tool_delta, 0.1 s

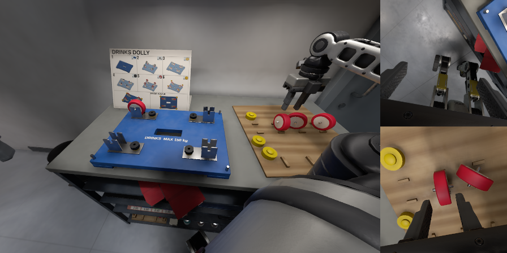R 398 276 425, 1 100 0, 100 -1 1, 38. L -327 152 80, 0 100 0, 83 0 56, 110. Base. Head -34 42. Camera 1260, 0 67 74, 100 0 0

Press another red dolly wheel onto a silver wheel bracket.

R500499501 L500500500 B500500500
